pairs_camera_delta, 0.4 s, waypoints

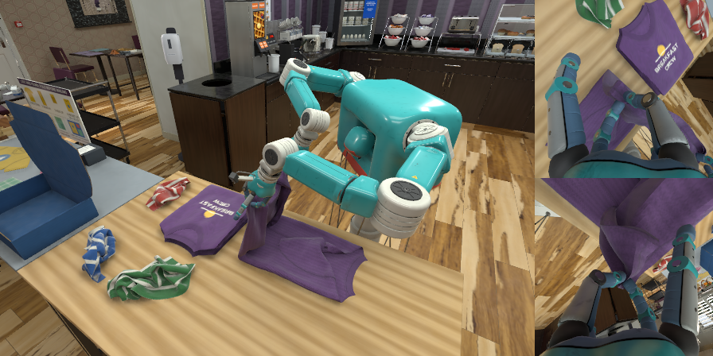R 62 -41 1003, -39 62 68, -78 -61 11, 0, tips 0 -5 121, 85 0 118, 0 8 120, -76 0 121. L -49 72 842, -38 62 69, -78 -61 11, 2, tips 0 8 123, 76 0 122, 0 -8 122, -85 0 117. Base. Camera 1590, -2 -83 -55

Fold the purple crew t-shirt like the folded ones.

R: position x=-6 y=-8 z=+12 rotation rx=+0.0 ry=+2.1 rz=+1.2 thumb thumb_x=+0 thumb_y=+19 thumb_z=-15 index index_x=+1 index_y=+0 index_z=+0 middle middle_x=+0 middle_y=-27 middle_z=-22 ring ring_x=+0 ring_y=+0 ring_z=+0 | L: position x=-14 y=-11 z=+16 rotation rx=+0.0 ry=+1.9 rz=+1.6 grip=-2 thumb thumb_x=+0 thumb_y=-25 thumb_z=-18 index index_x=+0 index_y=+0 index_z=+0 middle middle_x=+0 middle_y=+31 middle_z=-26 ring ring_x=-1 ring_y=+0 ring_z=+0 | base forward=+0 left=-3 turn_left=+2.9
